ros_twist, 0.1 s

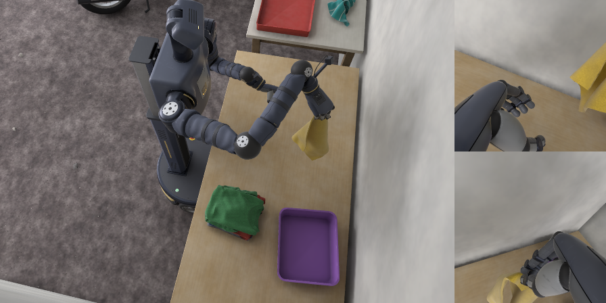R 621 -98 1230, 18 26 -95, 70 -71 -6, 0, tips 15 37 125, 21 50 125, 3 52 126, -13 47 122, -27 49 110. L 460 61 961, 43 -72 -55, -87 -49 -4, 46, tips 15 -16 124, 21 -78 126, 4 -77 125, -13 -78 122, -27 -80 109. Base. Camera 441 -902 2382, -11 44 -89, 98 20 -2

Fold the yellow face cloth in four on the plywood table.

right_twist: {linear: {x: -0.012, y: 0.033, z: -0.016}, angular: {x: 0.21, y: 0.07, z: -0.27}}
right_gripper: {position: 0.000}
right_thumb: {thumb_x: 0.000, thumb_y: 0.000, thumb_z: 0.000}
right_index: {index_x: 0.000, index_y: 0.000, index_z: 0.000}
right_middle: {middle_x: 0.000, middle_y: 0.000, middle_z: 0.000}
right_ring: {ring_x: 0.000, ring_y: 0.000, ring_z: 0.000}
right_little: {little_x: 0.000, little_y: 0.000, little_z: 0.000}
left_twist: {linear: {x: 0.015, y: -0.019, z: 0.006}, angular: {x: -0.24, y: -0.13, z: 0.34}}
left_gripper: {position: 0.046}
left_thumb: {thumb_x: 0.000, thumb_y: 0.000, thumb_z: 0.000}
left_index: {index_x: 0.000, index_y: 0.000, index_z: 0.000}
left_middle: {middle_x: 0.000, middle_y: 0.000, middle_z: 0.000}
left_ring: {ring_x: 0.000, ring_y: 0.000, ring_z: 0.000}
left_little: {little_x: 0.000, little_y: 0.000, little_z: 0.000}
cmd_vel: {linear: {x: 0.000, y: 0.000}, angular: {z: 0.00}}
